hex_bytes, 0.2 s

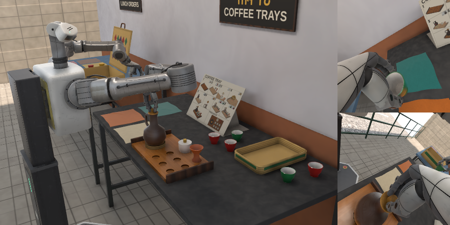R -111 601 1626, 5 100 -1, -75 4 66, 13, tips 15 31 134, 25 59 134, 7 62 134, -11 46 60. L -238 584 2147, 1 100 0, -70 1 -71, 49, tips 13 -17 134, 26 -82 135, 6 -83 135, -11 -47 60. Base. Camera 828, -1 36 93, 100 4 0

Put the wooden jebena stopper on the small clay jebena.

7FB7FB7CD800800800FFF800800800800800800800800800800800800800800800800800800AA8800800800800800800800800800800800800800800800
